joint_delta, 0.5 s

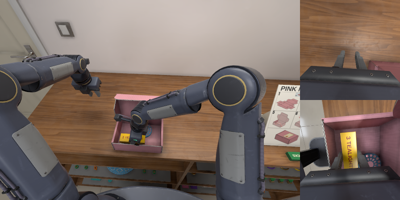R joints -29 49 13 104 -30 34 -26, 378 109 43, 3 24 -97, 100 -1 3, 40. L joints 3 25 -7 88 -18 50 -2, 547 320 157, 26 0 -97, 0 -100 0, 30. Torso joints 551. Base. Camera 53 7 683, 67 4 -74, 7 -100 0

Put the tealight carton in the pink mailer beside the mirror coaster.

R502526484500486469503515 B500500500
